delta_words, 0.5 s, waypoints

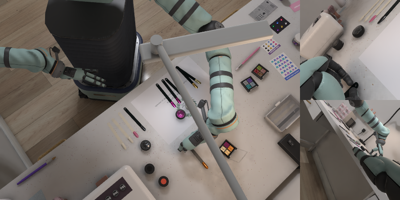R -243 919 400, 33 94 -10, 90 -34 -26, 22, tips 47 87 63, 22 118 85, 4 126 89. L 126 894 153, -1 100 1, 77 0 63, 1, tips 15 -28 91, 15 -47 92, 5 -37 55. Camera 1648, 0 94 34, 100 0 0

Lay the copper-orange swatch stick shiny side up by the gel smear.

R right 0 tipaway 0 open 1t500500501i500502497m500503496 L down 5 near 2 tipaway 0 close 1t500497499i500504498m500499499
